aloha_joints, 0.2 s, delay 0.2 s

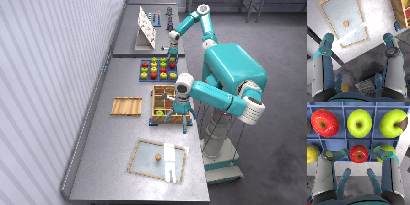R joints 47 123 -60 134 -76 62 -7, 265 -469 81, 2 0 -100, -84 -54 -1, 61, tips 0 -37 123, 37 0 123, 0 37 123, -37 0 123. L joints 109 79 -82 85 -67 105 -58, 466 386 296, 0 0 -100, 0 -100 0, 126, tips 0 73 123, 73 0 123, 0 -73 123, -73 0 123. Torso joints 393. Base. Camera 730 1081 1067, -14 -73 -67, -98 20 0
[1.909, 1.379, -1.432, 1.487, -1.177, 1.832, -1.021, 1.00, 0.000, 0.073, 0.123, 0.073, 0.000, 0.123, 0.000, -0.073, 0.123, -0.073, 0.000, 0.123, 0.812, 2.154, -1.047, 2.342, -1.323, 1.085, -0.119, 0.48, 0.000, -0.037, 0.123, 0.037, 0.000, 0.123, 0.000, 0.037, 0.123, -0.037, 0.000, 0.123, 0.393, 0.000, 0.000, 0.000]

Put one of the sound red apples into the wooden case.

[1.909, 1.380, -1.432, 1.487, -1.177, 1.831, -1.021, 1.00, 0.000, 0.073, 0.123, 0.073, 0.000, 0.123, 0.000, -0.073, 0.123, -0.073, 0.000, 0.123, 0.768, 2.096, -1.065, 2.332, -1.401, 1.058, -0.075, 0.48, 0.000, -0.037, 0.123, 0.037, 0.000, 0.123, 0.000, 0.037, 0.123, -0.038, 0.000, 0.123, 0.393, 0.000, 0.000, 0.000]
